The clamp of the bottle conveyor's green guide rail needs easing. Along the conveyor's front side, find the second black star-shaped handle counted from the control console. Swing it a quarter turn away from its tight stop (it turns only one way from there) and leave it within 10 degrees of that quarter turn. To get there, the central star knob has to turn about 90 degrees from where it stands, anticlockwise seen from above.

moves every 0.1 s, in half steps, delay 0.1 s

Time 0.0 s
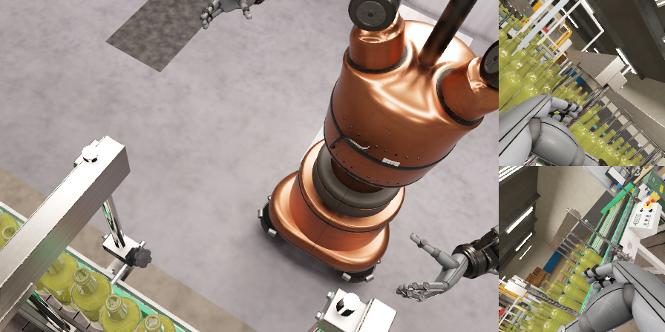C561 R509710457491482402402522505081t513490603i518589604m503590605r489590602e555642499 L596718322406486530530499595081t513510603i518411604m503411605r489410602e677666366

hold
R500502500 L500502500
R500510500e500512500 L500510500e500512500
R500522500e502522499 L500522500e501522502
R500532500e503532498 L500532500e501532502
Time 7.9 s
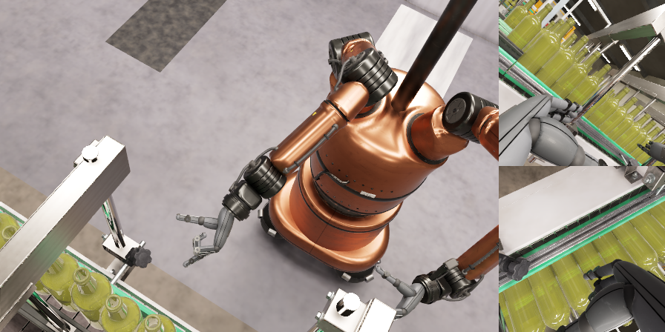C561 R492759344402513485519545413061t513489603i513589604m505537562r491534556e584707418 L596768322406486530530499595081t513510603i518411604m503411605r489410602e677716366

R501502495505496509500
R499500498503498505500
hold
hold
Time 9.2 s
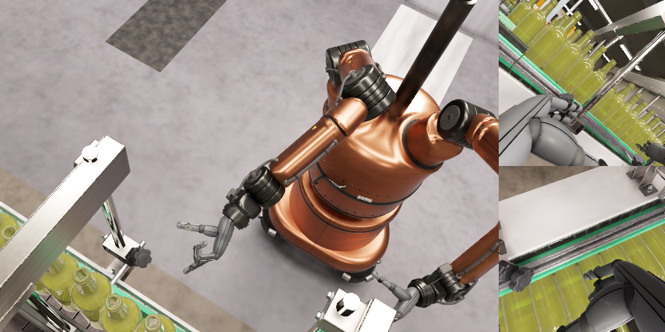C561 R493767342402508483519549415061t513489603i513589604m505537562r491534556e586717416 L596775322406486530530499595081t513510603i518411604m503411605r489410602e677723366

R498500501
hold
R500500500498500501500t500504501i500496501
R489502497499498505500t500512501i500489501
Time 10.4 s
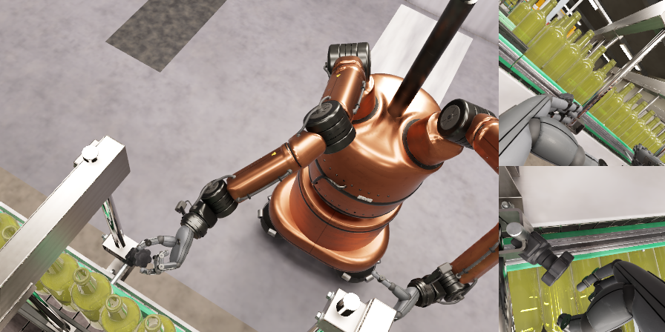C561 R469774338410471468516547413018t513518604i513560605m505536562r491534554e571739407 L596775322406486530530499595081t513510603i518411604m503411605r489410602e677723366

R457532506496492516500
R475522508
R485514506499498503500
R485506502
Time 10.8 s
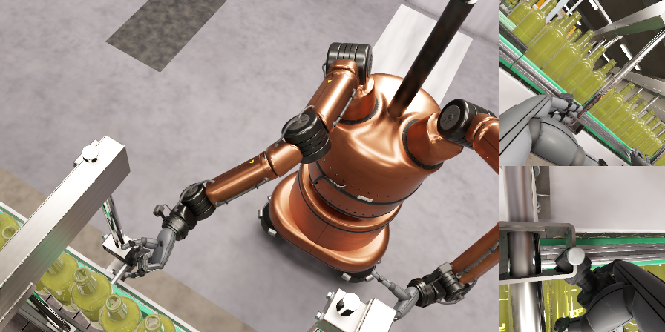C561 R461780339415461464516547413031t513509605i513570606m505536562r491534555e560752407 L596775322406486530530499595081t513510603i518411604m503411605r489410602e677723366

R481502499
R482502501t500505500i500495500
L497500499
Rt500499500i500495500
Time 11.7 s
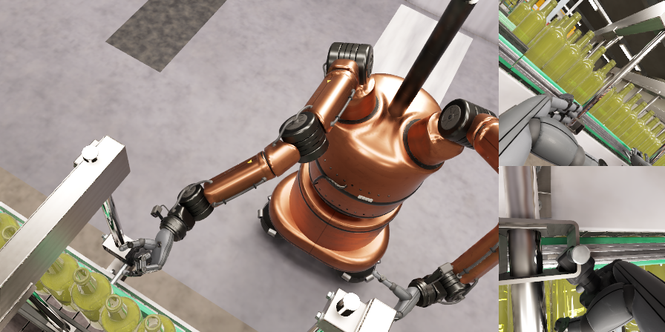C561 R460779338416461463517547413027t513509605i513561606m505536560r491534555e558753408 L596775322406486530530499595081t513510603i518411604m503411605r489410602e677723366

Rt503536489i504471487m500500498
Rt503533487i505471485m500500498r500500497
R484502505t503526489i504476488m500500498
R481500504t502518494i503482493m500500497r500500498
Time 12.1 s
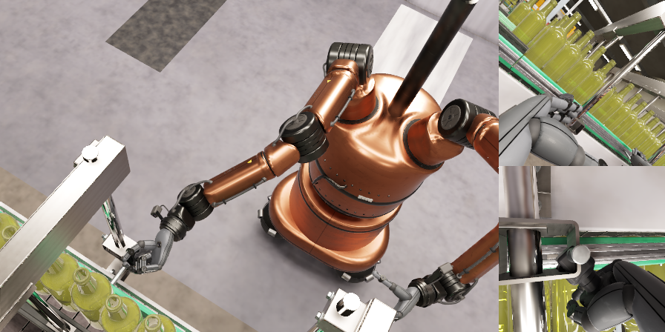C561 R460779338416461463517547413000t514533599i516542599m505537559r491534553e558753408 L596775322406486530530499595081t513510603i518411604m503411605r489410602e677723366

R480500502t502516494i503483493r500500498
Rt503519492i504480489r500500498
hold
Rt502519492m500500497r500501498
hold
R477500504
R471500503r500501498
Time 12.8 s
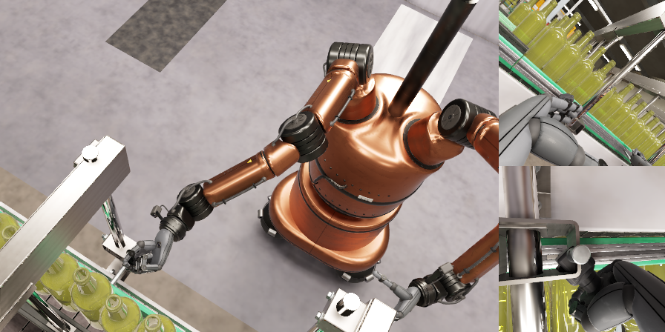C561 R460779337416462462517547413000t514534599i515542599m505537557r491534549e558754408 L597775322406485530530499595081t513510603i518411604m503411605r489410602e677723366

R469500502
R466500501
hold
hold
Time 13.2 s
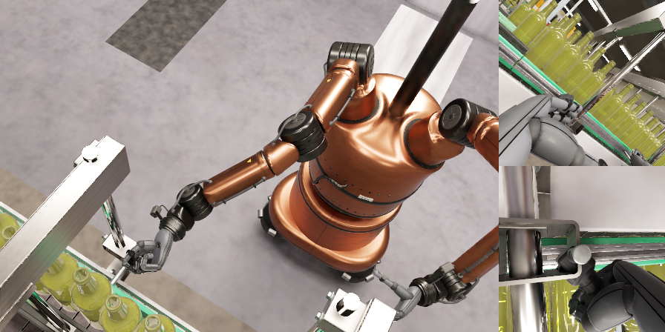C561 R460780337415462462518547413000t514534599i515542599m505538556r491535547e557754409 L597775322406485530530499595081t513510603i518411604m503411605r489410602e677723366

hold
R464500505
R463500508
R462500510504500502500
R459500510507496500500 L493502500
R461502509508492498500
R460502507511488496500
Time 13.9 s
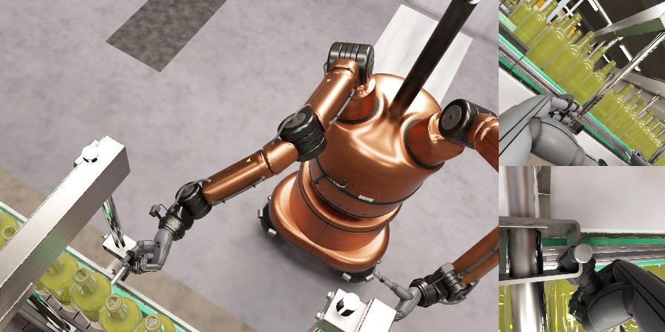C561 R460780337416464459520548415000t514534599i515542599m505537556r491535547e557753409 L597775322406485530530499595081t513510603i518411604m503411605r489410602e677723366

R461502504512488497500
R461502504511490498500
R462504506511490498500
R462504506511490498500
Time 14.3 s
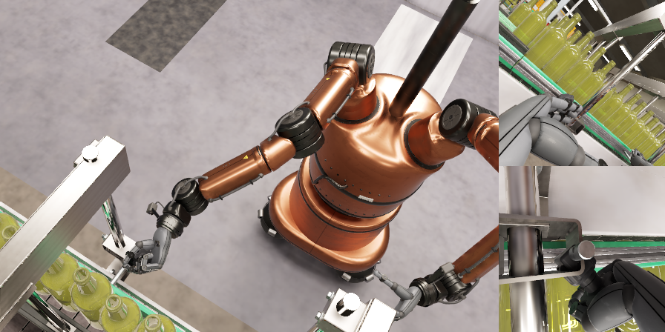C561 R460780336418468453526551418000t514534599i515542599m505537556r491535547e555753410 L597775322406485530530499595081t513510603i518411604m503411605r489410602e677723366

R462504506511488498500
R461504504512488497500
R463506503512488497500
R464506505512486497500
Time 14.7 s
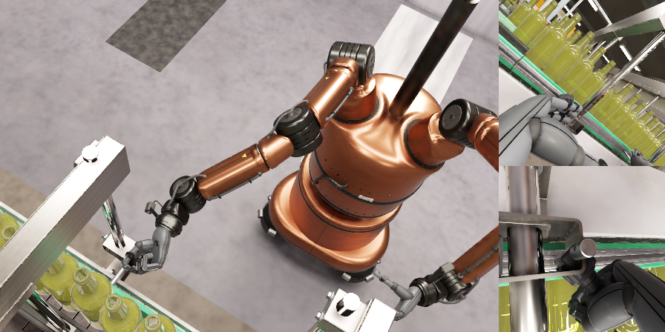C561 R460780336419470450530553421000t514533599i515542599m505537556r491535547e554752411 L597775322406485530530499595081t513510603i518411604m503411605r489410602e677723366

R463506503512486497500
R463506503512488497500
R464508502512488497500
R464508502511486498500
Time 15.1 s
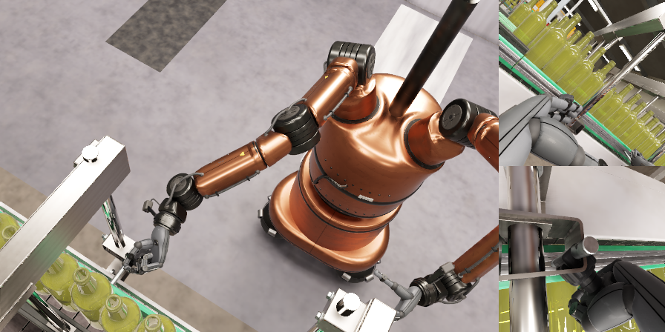C561 R461781336421474445534555424000t514533599i515542599m505537556r491535547e553752412 L597775322406485530530499595081t513510603i518411604m503411605r489410602e677723366

R464508502511486498500
R466510501512488497500
R466510501512488497500
R468512500512486497500
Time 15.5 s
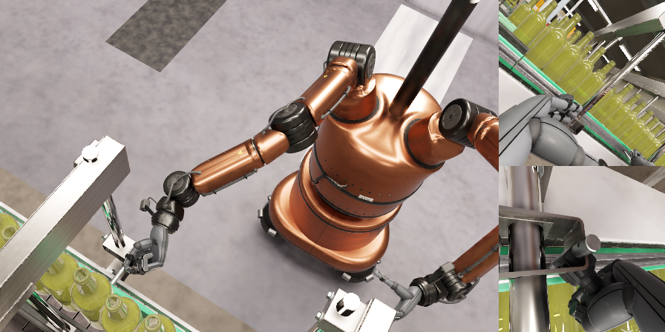C561 R461781335423477441539557428000t514533599i515542599m505537556r491535547e551752413 L597775323406485530530499595081t513510603i518411604m503411605r489410602e677723366

R469512499512484497500
R469512499514484496500
R471514498514486496500
R473514497512486497500
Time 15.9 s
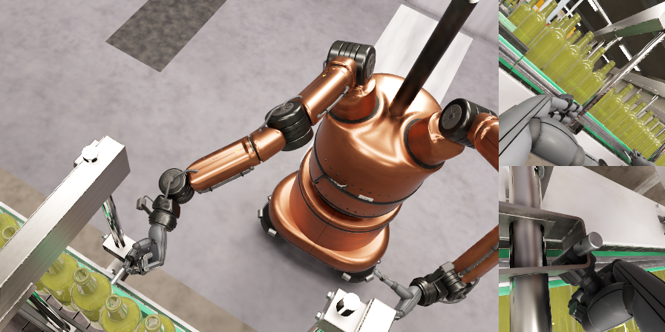C561 R461782334427482434545559433000t514533599i515542599m505537556r491535547e549753415 L597775323406485530530499595081t513510603i518411604m503411605r489410602e677723366

R475514496511486498500
R475516496511488498500
R476516495509490499500 L491504496
R478516494509490499500
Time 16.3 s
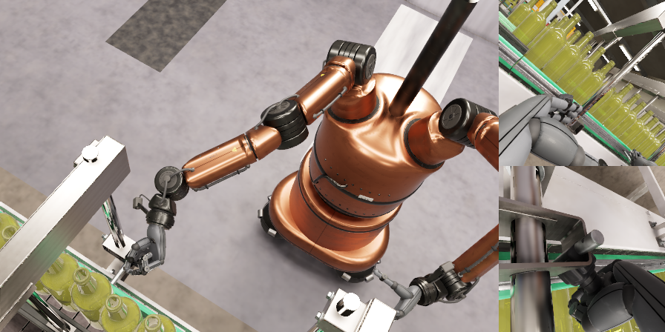C561 R462782334430487430550561439000t514533599i515542599m505537556r491535547e546754416 L597775323406485530530499595081t513510603i518411604m503411605r489410602e677723366

R480516493509490499500
R480518493509490499500
R482518492509490499500
R482518492507492500500
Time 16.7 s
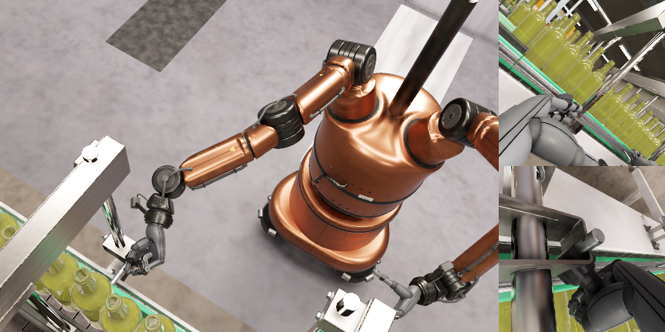C561 R462782334433490427553562443000t514533599i515542599m505537556r491535547e544756417 L597775323406485530530499595081t513510603i518411604m503411605r489410602e677723366

R483518491507492500500 L492504493
R483518491507492500500
R486518492
R488520491505494501500
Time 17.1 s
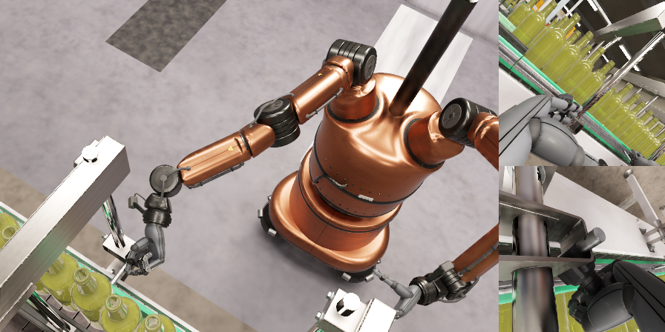C561 R462783333435493424556563446000t514533599i515542599m505537556r491535547e542758419 L597775323406485530530499595081t513510603i518411604m503411605r489410602e677723366

R490520490506492499500
R490520490506492499500
R490520490
R492522491505494501500
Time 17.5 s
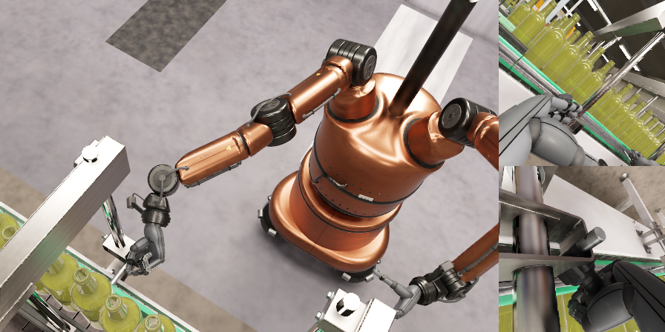C561 R462783333437495423558563449000t514533599i515541599m505537556r491535547e540759420 L597775323406485530530499595081t513510603i518411604m503411605r489410602e677723366

R492522491505494501500
hold
hold
R495508499
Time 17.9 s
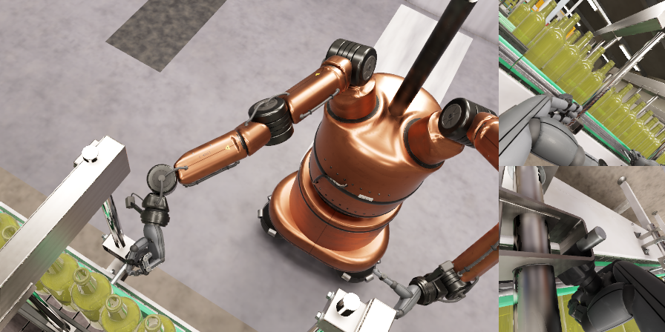C561 R462783333438496422559564450000t514533599i515541599m505537556r491535547e539760421 L597775323406485530530499595081t513510603i518411604m503411605r489410602e677723366

R499498505t502515494i503486493r500501500
R502498508t500505498i501495498m500500499r500501500
R504498511t499499500i500501500r500499500 L500498500
R506496510503496501500t499497500i500503500r500499500 L501498502
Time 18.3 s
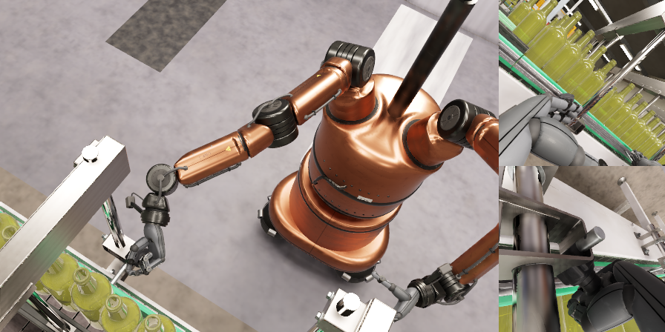C561 R463783333438496421559564451000t515532599i515542599m505537556r491536547e543755419 L596776322406486530530499595081t513510603i518411604m503411605r489410602e677723366

R509494511t499496501i499504501 L502498503
R509488508t498483504i498519505m500500502r500499504
R511484503t498479504i498525505m500499504
R510482497498502501500t499480503i499527503m500498504r500499505
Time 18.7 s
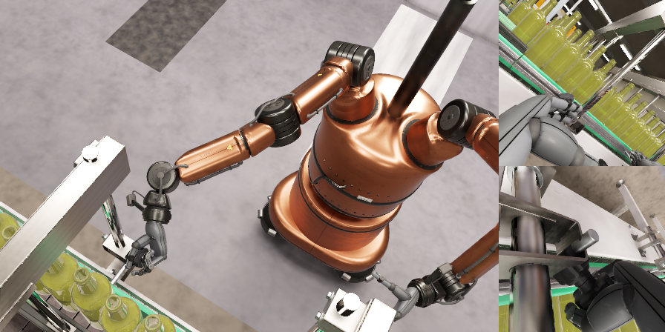C561 R464782334440497420559565452007t514524601i514551602m505537556r491535548e544753418 L596775322406486530530499595081t513510603i518411604m503411605r489410602e677723366

R505484497497506502500t500492501i500515500m500500504r500500505
R502488499493510504500t500499501i500502500m500501503r500500504
R501490502487514505500i500495500
R499492503483520507500
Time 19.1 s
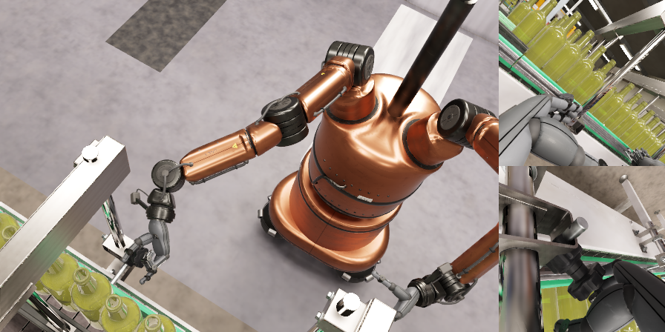C561 R465779334436493423556564448035t513508604i513575605m505536561r491534554e548749416 L596775322406486530530499595081t513510603i518411604m503411605r489410602e677723366

R498494504483524510500
R498496504483524510500
R499496505480524509500
R499496505480526509500
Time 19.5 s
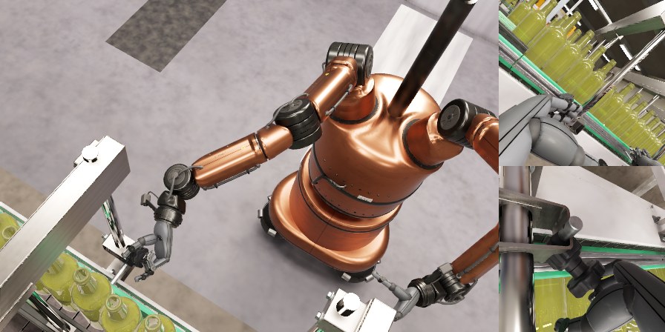C561 R464777335426480436542560432032t512509605i513570605m505537562r491534555e555746412 L596775322406486530530499595081t513510603i518411604m503411605r489410602e677723366

R499496505480526509500
R499496505480524509500
R500498507480524509500
R500496507481526511500e532528479
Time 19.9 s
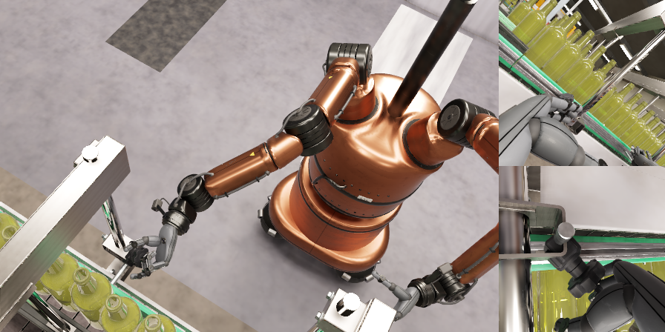C561 R464777337417466455524551418032t512509605i513570605m505537562r491534555e560747409 L596775322406486530530499595081t513510603i518411604m503411605r489410602e677723366

R501496506483526510500
R500498504483522507500
R500498504485518506500
R500498504489512504500
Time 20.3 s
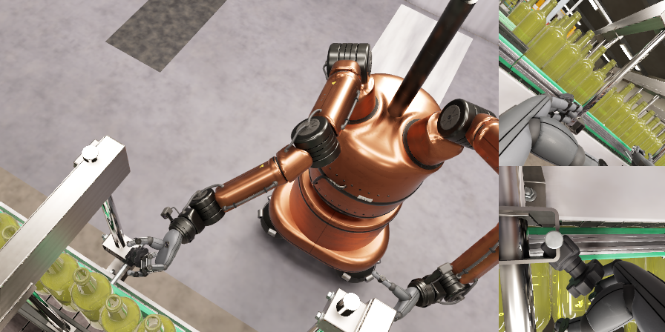C561 R464776339414455475505541409032t512509605i513570605m505537562r491534555e566753405 L596775322406486530530499595081t513510603i518411604m503411605r489410602e677723366

R502500503495506503500
hold
R500498500498502501500
R500498500
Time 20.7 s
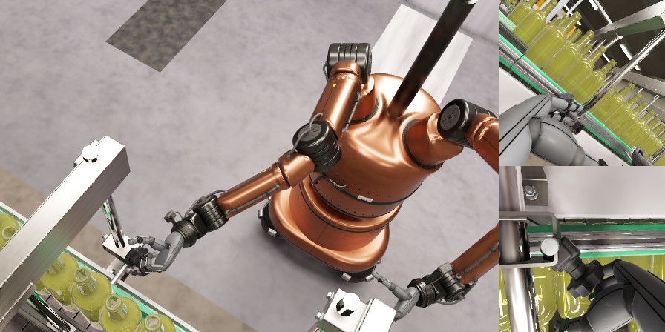C561 R464776340414452482499537407032t512509605i513570605m505537562r491534555e567755404 L596775322406486530530499595081t513510603i518411604m503411605r489410602e677723366

hold
R498502501
R492510502
R485520506502498499500
